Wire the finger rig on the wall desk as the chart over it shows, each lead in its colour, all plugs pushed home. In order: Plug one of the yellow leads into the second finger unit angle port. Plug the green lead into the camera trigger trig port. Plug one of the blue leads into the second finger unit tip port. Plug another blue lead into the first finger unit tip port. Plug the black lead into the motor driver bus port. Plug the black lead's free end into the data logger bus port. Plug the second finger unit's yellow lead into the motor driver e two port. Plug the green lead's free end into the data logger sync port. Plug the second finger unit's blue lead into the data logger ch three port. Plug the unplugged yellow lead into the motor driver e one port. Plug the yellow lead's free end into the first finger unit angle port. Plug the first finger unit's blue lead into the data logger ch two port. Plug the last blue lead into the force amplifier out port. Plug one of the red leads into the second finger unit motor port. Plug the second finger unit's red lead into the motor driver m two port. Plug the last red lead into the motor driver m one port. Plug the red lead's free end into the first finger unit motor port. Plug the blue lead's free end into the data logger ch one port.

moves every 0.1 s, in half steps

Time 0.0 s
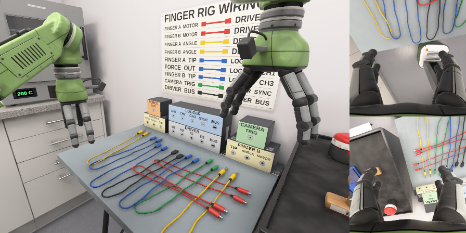C518 R543526325500600500440500580126t518426647i518574647m482574647r482426647e505479260 L433550364500600500560500420126t518574647i518426647m482426647r482574647e414515294

R498498496 L498498496
R498498496
hold
L501498497
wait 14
R499498492 L500498496500504500500t500499500i500501500m500501500r500499500
R499500472t500506500i500494500m500494500r500506500 L512500488500520500500t500494500i500506500m500506500r500494500
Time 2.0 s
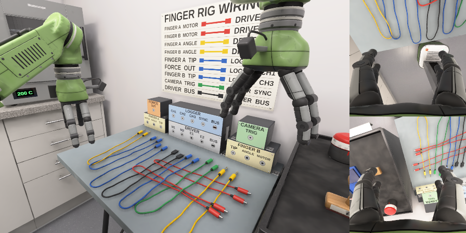C518 R543526325500600500440500580126t518426647i518574647m482574647r482426647e505479259 L434550364500600500559500419126t518574647i518426647m482426647r482574647e414514294

R498502451t500512500i500489500m500489500r500511500e495534467 L524502481500538500500t500488500i500512500m500512500r500488500
R497504438t500511500i500489500m500489500r500511500 L531502476502548499500t500489500i500512500m500512500r500488500
R495502433t500509499i500489499m500489499r500511499 L533502475502550499500t500491500i500511500m500511500r500489500
R494504422t500506500i500489500m500489500r500511500 L532504473500550500500t500494500i500511500m500511500r500489500
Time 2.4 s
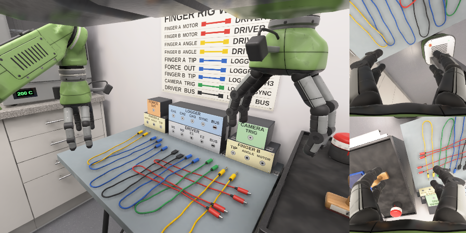C518 R543526316500600501440500580109t518438647i518562647m482562647r482438647e503486251 L438550361500600500536500407108t518562647i518438647m482438647r482562647e415515291

R493506409t500505500i500489500m500489500r500511500 L530502474500552500500t500495500i500511500m500511500r500489500
R495506399t500505500i500488500m500488500r500512500 L537504469500562500500t500495500i500511500m500511500r500489500
R495506398t500507500i500489498m500489498r500511498 L543506464500574500500t500493500i500511498m500511498r500489498
R495506398t500508500i500489494m500489494r500511494e477522432 L544506461500582500500t500492500i500511493m500511493r500489493
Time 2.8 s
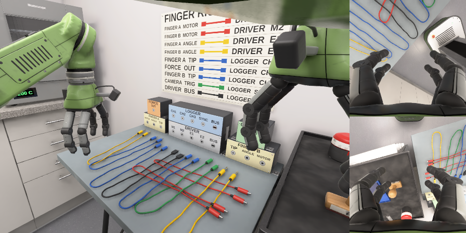C518 R542527296501600501440499580085t518446647i518547646m482547646r482453646e498490236 L447552354500600501488500401085t518554647i518453647m482453647r482547647e416516289

R496508410t500509500i500488488m500488488r500512488e482526444 L540506463500578500500t500491500i500512488m500512488r500488488e504508489
R498504446t500509498i500488486m500488486r500512486 L526502475499550498500t500491498i500512486m500512486r500488486
Rt500509494i500489489m500489489r500511489 Lt500491494i500511490m500511490r500489490
R499500498498500501500t500509491i500490495m500490495r500510495 Lt500491491i500511495m500511495r500489495
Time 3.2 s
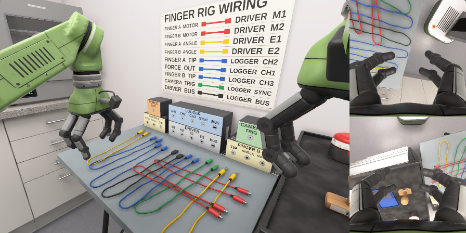C518 R541528284500600501440500580058t518458645i518531632m482531632r482469632e495494228 L453552349500600500453500412057t518542645i518469632m482469632r482531632e416517287

Rt500509488i500490499m500490499r500510499 Lt500491487i500510498m500510498r500490498
Rt500511490i500489500m500489500r500511500 Lt500489489
Rt500509493i500495500m500495500r500505500 Lt500491493i500505500m500505500r500495500
R500498496t500508497i500495500m500495500r500505500 Lt500492497i500505500m500505500r500495500
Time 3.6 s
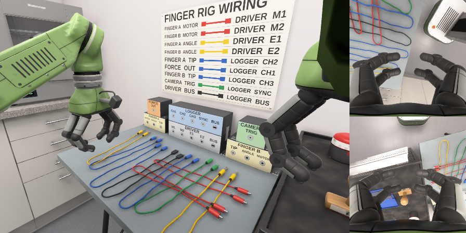C518 R541529284500600500440500580034t518471632i518520631m482520631r482480631e495494228 L453553349500600500453500412035t518529631i518478630m482478630r482522630e416517287

Rt500507499 L498498496t500493499
Rt500506500 L498496496t500494500
Rt500505500 Lt500495500
Rt500505500 L498498496t500496500
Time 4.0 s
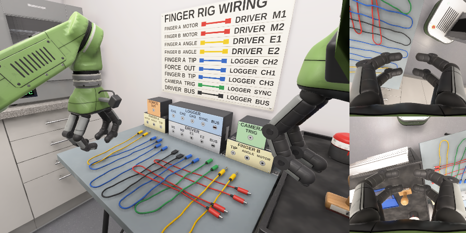C518 R541529284500600500440500580024t518478631i518518631m482518631r482482631e495494228 L453552349500600500453500412024t518522631i518482631m482482631r482518631e416517287

Rt500502499i500497498m500497498r500503498 Lt500500499i500502499m500502499r500498499
Rt500502500i500500499m500500499r500500499 Lt500498499i500506498m500506498r500494498
Rt500501500i500501500m500501500r500499500 Lt500499500i500501500m500501500r500499500 B501501501
Lt500498501i500498501m500498501r500502501 B505507504
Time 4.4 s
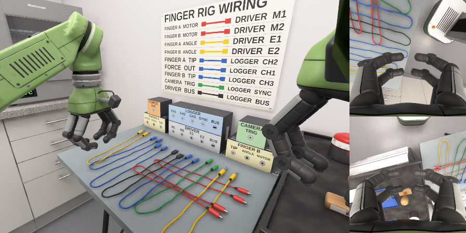C518 R541529284500600500440500580020t518481631i518517630m482517630r482483630e495494228 L453552349500600500453500412018t518519630i518485629m482485629r482515629e416517287

B512517509
B519528514
B525537519
B530544524
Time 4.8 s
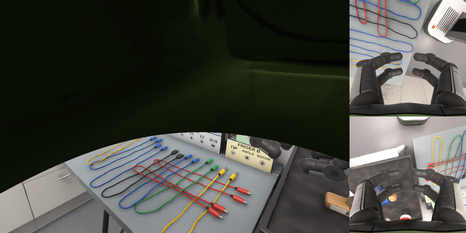C518 R539528299500600501437499578021t518482631i518518631m482518631r482482631e495494243 L448552361500600501456501410020t518518631i518482631m482482631r482518631e413517299

B534551527
B537555529
B538557530
B538557531
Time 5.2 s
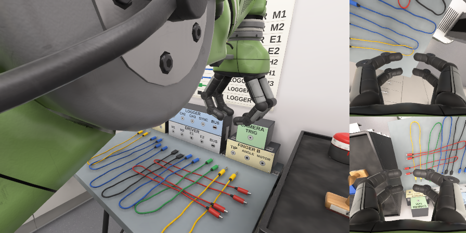C518 R530529336500600500431500573021t518482631i518518631m482518631r482482631e491494275 L435552390500600500464500407020t518518631i518482631m482482631r482518631e405517324

B536556530
B535552527
B531546524
B526539521
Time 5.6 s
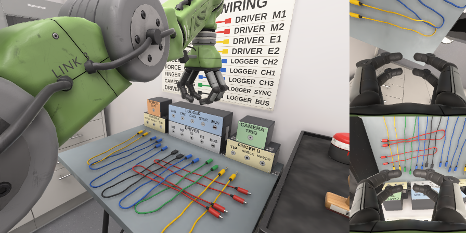C518 R519529371500600500426500567021t518482631i518518631m482518631r482482631e485494306 L419553417501600500471500404020t518518631i518482631m482482631r482518631e396517348

B520530516
B514519511
B507509505
hold
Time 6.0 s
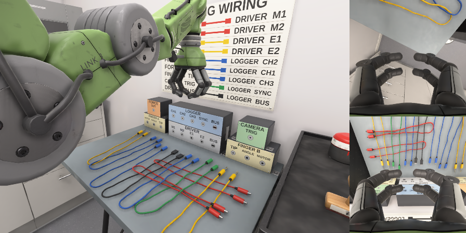C518 R513529385500600500423500564021t518482631i518518631m482518631r482482631e482494319 L412553428501600500475500403020t518518631i518482631m482482631r482518631e391517357

hold
hold
hold
hold
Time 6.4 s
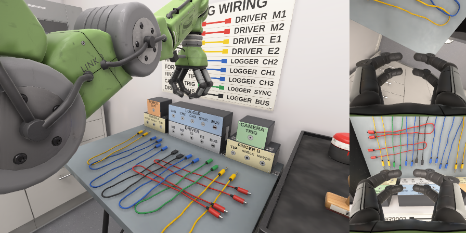C518 R514529383500600500424500564021t518482631i518518631m482518631r482482631e482494319 L413552426500600500475500403020t518518631i518482631m482482631r482518631e391517358

hold
hold
hold
hold
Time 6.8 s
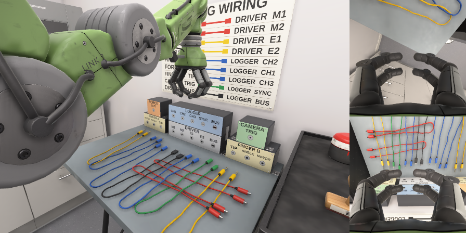C518 R514529384500600500424500564021t518482631i518518631m482518631r482482631e482494319 L412552427500600500475500403020t518518631i518482631m482482631r482518631e391517358

R499498496
E494502
E473507
E442516
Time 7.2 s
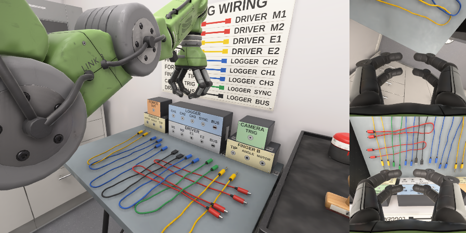C518 R514529384500600500424500564021t518482631i518518631m482518631r482482631e482494319 L412552427500600500475500403020t518518631i518482631m482482631r482518631e391517358

E412524
E398528
E405526
E433518
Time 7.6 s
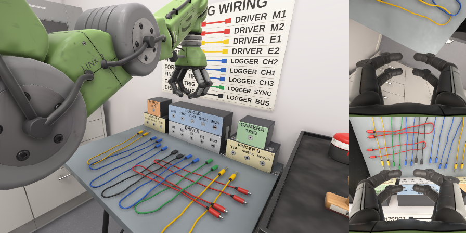C518 R514529384500600500424500564021t518482631i518518631m482518631r482482631e482494319 L412552427500600500475500403020t518518631i518482631m482482631r482518631e391517358

hold
hold
hold
hold
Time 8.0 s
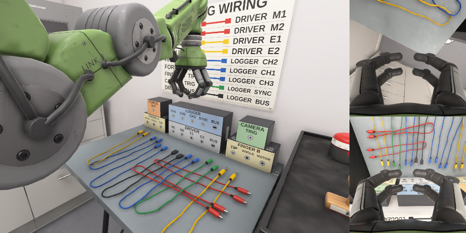C518 R514529384500600500424500564021t518482631i518518631m482518631r482482631e482494319 L412552427500600500475500403020t518518631i518482631m482482631r482518631e391517358

hold
hold
R508514485 L510500494500518500500
R517530470 L523502491500536500500
R522544452 L531504487500546500500
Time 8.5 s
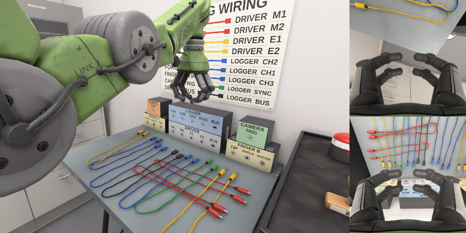C518 R516533381500600500424500564021t518482631i518518631m482518631r482482631e482496317 L415553426500600500460500409020t518518631i518482631m482482631r482518631e391517358

R523546444 L532502488500548500500
R525550437 L535504486500558500500
R525554434e498552460 L541504486500568500500e510510505
R528556434e499532477 L545506485500576500500e512514505
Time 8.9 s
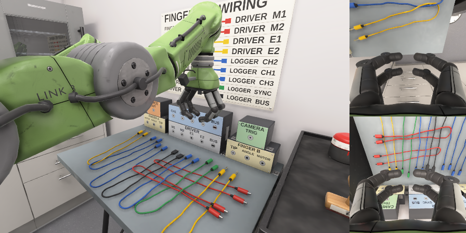C518 R521543368500600501424499564021t518482631i518518631m482518631r482482631e481506309 L423554424500600500425500434021t518518631i518482631m482482631r482518631e393517358

R529558436e497516479 L545506488502576499500e514510507
R528552440 L543504489502576499500e512502505
R523554441e491524477 L542508491500576500500e512506508
R520544449 L542508491500576500500
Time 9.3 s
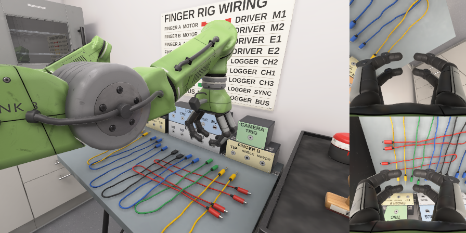C518 R527554356499600500423499564021t518482631i518518631m482518631r482482631e479512300 L432555422499600500402499483021t518518631i518482631m482482631r482518631e395519359

R516532460 L542504493499576498500
R508522475 L540508495499576498500
R502506490 L540504498502574499500e518502511
L536506499502564499500
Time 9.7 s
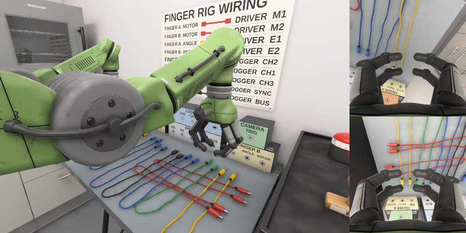C518 R529558352500600501424500564021t518482631i518518631m482518631r482482631e478515297 L441557421499600500406499535021t518518631i518482631m482482631r482518631e399518361

L528504499502552499500
L524502501500546500500
L523502499500542500500
L514500498500528497500
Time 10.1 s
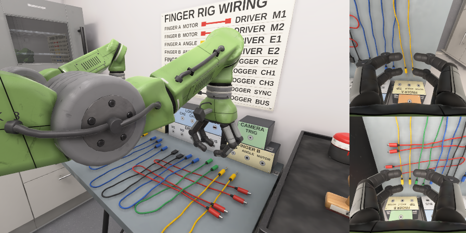C518 R529558352500600500424500564021t518482631i518518631m482518631r482482631e478515297 L446558422499600500422500563021t518518631i518482631m482482631r482518631e401518363

L504500499
hold
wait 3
L497500500
hold
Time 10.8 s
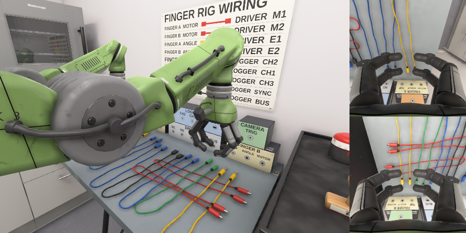C518 R529558352500600500424500564021t518482631i518518631m482518631r482482631e478515297 L446558422500600500424500564021t518518631i518482631m482482631r482518631e401518363

hold
R497498497
hold
Re509532511
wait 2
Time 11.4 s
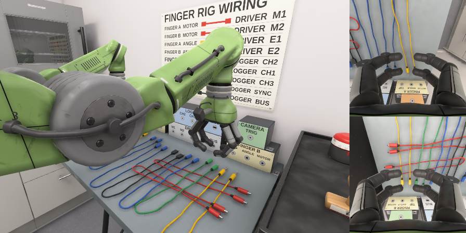C518 R528558352500600500424500564021t518482631i518518631m482518631r482482631e478515297 L446558422500600500423500564021t518518631i518482631m482482631r482518631e401518363

R515510511
R532524525501500502500
R553544541503498503500 L500500500
R570556551503498503500
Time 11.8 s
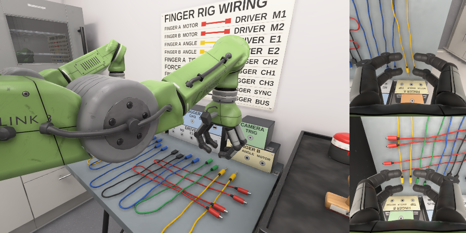C518 R534563357498600501423498564021t518482631i518518631m482518631r482482631e483517302 L446558422501600500423500564021t518518631i518482631m482482631r482518631e401518363

R579562559504498505500
R582562562505498503500
R579562559507498502500
R572560554
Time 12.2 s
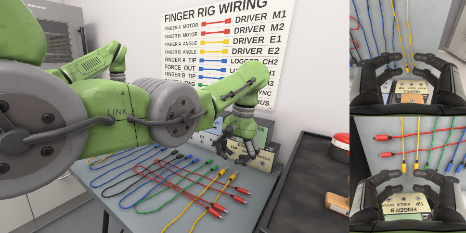C518 R549574368494600501422495563021t518482631i518518631m482518631r482482631e498518315 L447558422500600500423500564021t518518631i518482631m482482631r482518631e401518363

R550554537506500498500
R524546516
R505530503
hold
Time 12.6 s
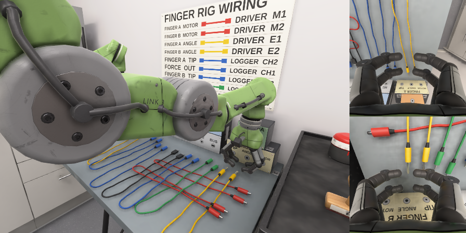C518 R558586375494600503422493562021t518482631i518518631m482518631r482482631e505518320 L447558422500600500424500564021t518518631i518482631m482482631r482518631e401518363

R499500498502500499500
hold
hold
R500518500502502499500
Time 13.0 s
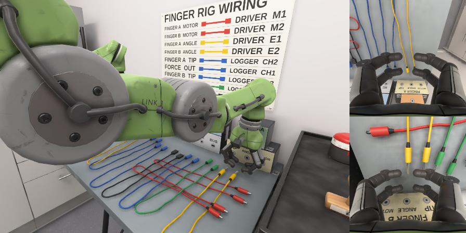C518 R558586375494600504422493562021t518482631i518518631m482518631r482482631e504519319 L446558422500600500423500564021t518518631i518482631m482482631r482518631e401518363

R502536499502504499500
R509532492496504495500
R517512486492502488500
R512502487
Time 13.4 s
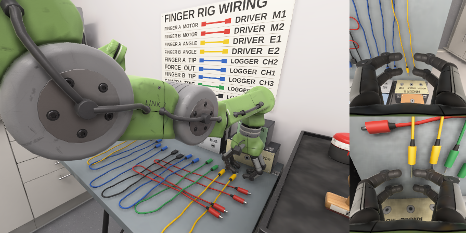C518 R560591373498600502423498564021t518482631i518518631m482518631r482482631e505521320 L447558422500600500423500564021t518518631i518482631m482482631r482518631e401518363

hold
R500498497499500498500
hold
hold
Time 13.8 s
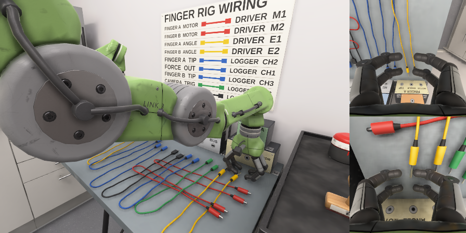C518 R561592373500600500423500564020t518482631i518518631m482518631r482482631e504521320 L446558422500600500423500564021t518518631i518482631m482482631r482518631e401518363

hold
hold
hold
hold
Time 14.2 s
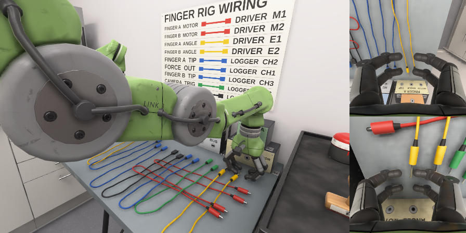C518 R561592373500600500423500564020t518482631i518518631m482518631r482482631e504521320 L446558422500600500423500564021t518518631i518482631m482482631r482518631e401518363

R495500497500510500500
R493502498500518500500t500503500i500497500m500497500r500503500
R493502498500516500500t500505500i500495500m500495500r500505500
R496502498i500495500r500505500
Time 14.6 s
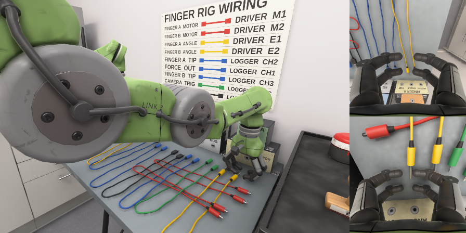C518 R560592373500600500429500571016t518484631i518516630m482516631r482484631e504521319 L446558422500600500423500564021t518518631i518482631m482482631r482518631e401518363

Rt500504500i500495500m500495500r500505500
Rt500503500i500495500m500495500r500505500
Rt500503500i500495500m500495500r500505500
Rt500503500i500495500m500495500r500505500
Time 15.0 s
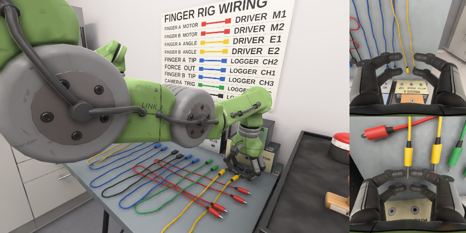C518 R560592373500600500430500571005t518489630i518510630m482510630r482490630e504521319 L446558422500600500423500564021t518518631i518482631m482482631r482518631e401518363

Rt500503500i500495500m500495500r500505500
Rt500498500i500501500m500495500r500505500
Rt500505496i500491494m500492494r500508494
Rt500512492i500482487m500483487r500517487
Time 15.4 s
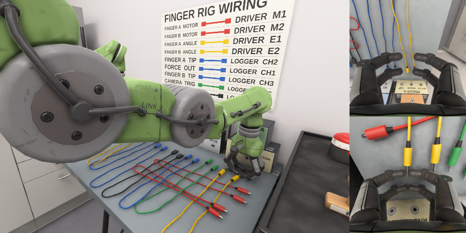C518 R560592373500600500430500571003t518489630i518508630m482506630r482494630e504521319 L446558422500600500423500564021t518518631i518482631m482482631r482518631e401518363

Rt500517487i500475480m500477479r500523479
Rt500515490i500478484m500478482r500522482
Rt500516490i500476483m500476481r500524481
Rt500516490
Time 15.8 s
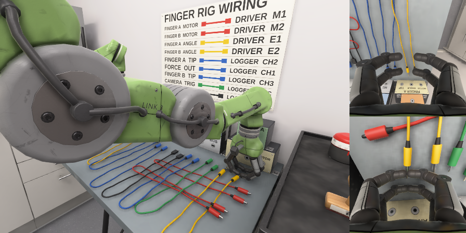C518 R560592373500600500430500571000t518492629i518507629m482505629r482495629e504521319 L446558422500600500423500564021t518518631i518482631m482482631r482518631e401518363

Ri500476482
hold
hold
R493484498500498500500
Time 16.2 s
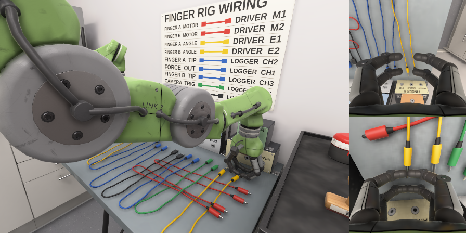C518 R560592373500600500430500571000t518492629i518507629m482505629r482495629e504521320 L446558422500600500423500564021t518518631i518482631m482482631r482518631e401518363

R486468499500494500500
R472470501500484500500
R459488501500478500500
R460512500500480500500
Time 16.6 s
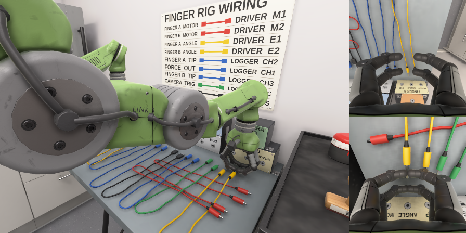C518 R555587373500600500423500564000t518492629i518507630m482505629r482495629e500522318 L446558422500600500423500564021t518518631i518482631m482482631r482518631e401518363

R474526501500488500500t500512492i500480486m500482487r500518487
R487522500t500504497i500492496m500493496r500507496
Rt500499500i500501500m500500501r500500501
Rm500501500r500499500
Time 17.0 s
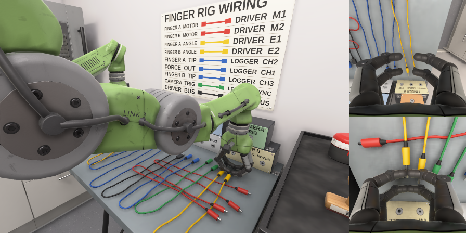C518 R552590373500600501420500560000t518491630i518507630m482506629r482494630e498523317 L446558422501600500423500564021t518518631i518482631m482482631r482518631e401518363

Rt500498499i500502500m500502499r500499499
Ri500503501m500502499r500498499
Rt500494500i500507501m500506500r500494500
Rt500492501i500513502m500509501r500490501
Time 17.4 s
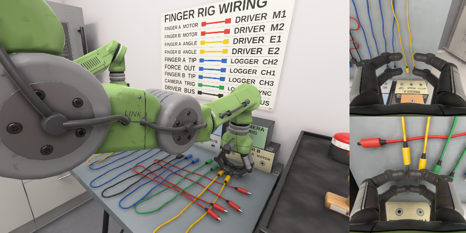C518 R552590373499600500420499560004t518488629i518508628m482509629r482491629e498523318 L446558422501600500423500564021t518518631i518482631m482482631r482518631e401518363

Rt500494501i500514502m500509501
Ri500513503m500506501r500494501
Ri500511504
hold
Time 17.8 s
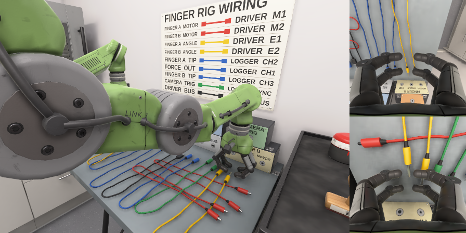C518 R552590373499600500420499560021t518482630i518519628m482517630r482483630e498524317 L446558422500600500423500564021t518518631i518482631m482482631r482518631e401518363

Ri500506504
Ri500505505
hold
Ri500504505
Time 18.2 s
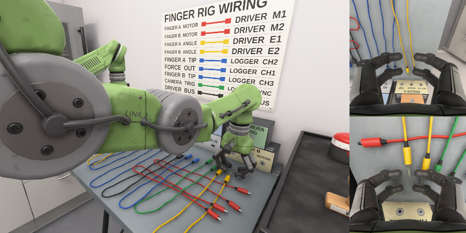C518 R552590373499600501420499560022t518482630i518520629m482517630r482483630e499523317 L446558422500600500423500564021t518518631i518482631m482482631r482518631e401518363

Ri500504505
hold
hold
R488496486499498498500i500504504
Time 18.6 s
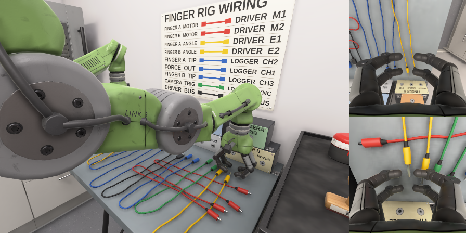C518 R552590373499600501420499560021t518482630i518519631m482517630r482483630e499523318 L446558422501600500423500564021t518518631i518482631m482482631r482518631e401518363

R482484476
R474480467499496498500
R471484459499494498500i500498499
R465490453499494498500i500496497
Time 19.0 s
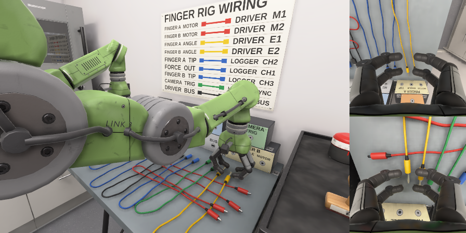C518 R547587367500600500418500557024t518482630i518522634m482517630r482483630e493526312 L446558422500600500423500564021t518518631i518482631m482482631r482518631e401518363

R467492455499494498500
R469494458498494501500
R475496464498494501500
R485498479i500499499
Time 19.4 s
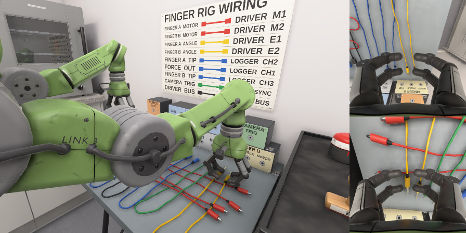C518 R541586359500600500416500554021t518482630i518519631m482517630r482483630e486528304 L446558422500600500423500564021t518518631i518482631m482482631r482518631e401518363

R495498491
R499498498
hold
hold
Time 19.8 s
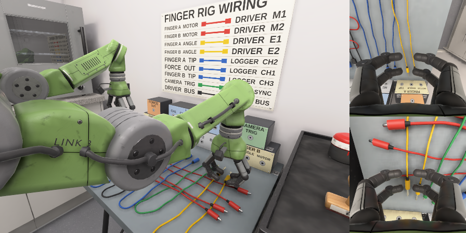C518 R541586358500600499415501553020t518482630i518518631m482517630r482483630e486528304 L446558422500600500423500564021t518518631i518482631m482482631r482518631e401518363

hold
hold
hold
hold
hold
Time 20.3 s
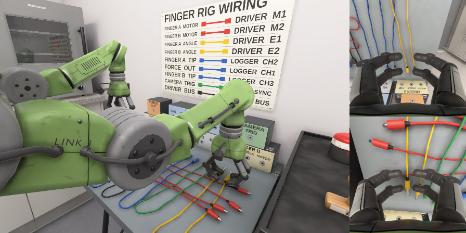C518 R541586358500600499415501553020t518482630i518518631m482517630r482483630e486528304 L446558422500600500423500564021t518518631i518482631m482482631r482518631e401518363

hold
R503506497
R506514495
R505524496501500502500
